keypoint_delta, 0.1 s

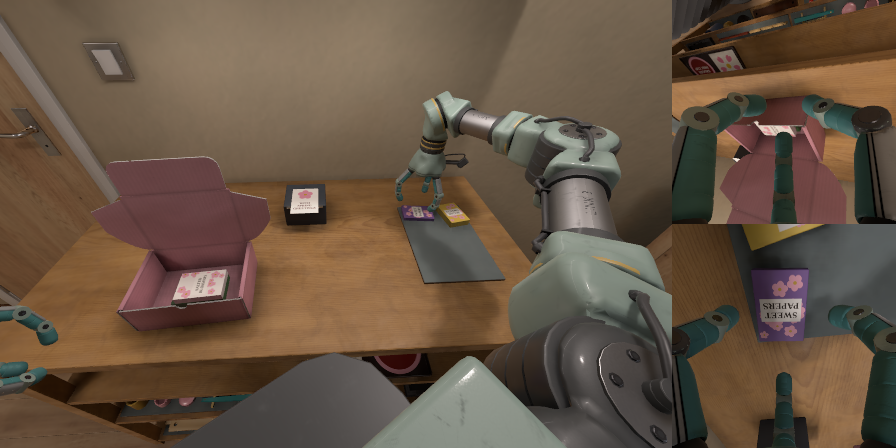R 242 454 618, 0 100 0, -55 0 -84, 87, tips 0 -52 147, 45 26 147, -45 26 147. L -419 380 141, 34 91 26, -88 40 -25, 38, tips 0 27 147, 23 -13 146, -23 -14 147. Base. Head -33 42. Camera 531, 0 67 74, 100 0 0

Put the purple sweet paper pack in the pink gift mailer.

R502537502503500505498500497t500500500i500500500m500501500 L500500500496502499504498502t500500500i501500500m500500500 B500500500 E501500
